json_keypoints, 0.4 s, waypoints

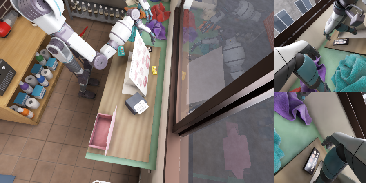R 607 122 915, 6 -39 -92, 97 24 -4, 119, tips 21 -22 147, 30 138 148, 6 139 149. L 562 359 973, 7 -5 -100, -81 58 -9, 112, tips 21 8 153, 29 -124 155, 6 -124 154. Base. Camera 588 -882 1949, 3 44 -90, 98 15 11
{"right": {"points": [600.6, 168.9, 1025.6, 539.9, 105.8, 918.0, 674.8, 138.9, 912.3], "thumb": [21.4, -21.8, 146.8], "index": [29.8, 138.1, 148.4], "middle": [5.8, 139.2, 149.3]}, "left": {"points": [553.7, 365.7, 1092.3, 508.8, 397.7, 967.0, 615.4, 321.0, 978.5], "thumb": [21.4, 8.2, 153.2], "index": [29.4, -124.3, 154.6], "middle": [6.1, -123.9, 154.3]}, "base": [0.0, 0.0, 0.000]}

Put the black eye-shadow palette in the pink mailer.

{"right": {"points": [625.2, 145.9, 1024.7, 570.1, 90.8, 910.0, 704.7, 125.3, 913.0], "thumb": [21.5, -22.0, 146.7], "index": [29.9, 137.7, 148.9], "middle": [5.9, 139.2, 149.3]}, "left": {"points": [554.1, 365.4, 1091.9, 509.0, 397.5, 966.6, 615.9, 320.6, 978.1], "thumb": [21.3, 8.7, 153.3], "index": [29.4, -124.4, 154.5], "middle": [6.1, -124.0, 154.3]}}
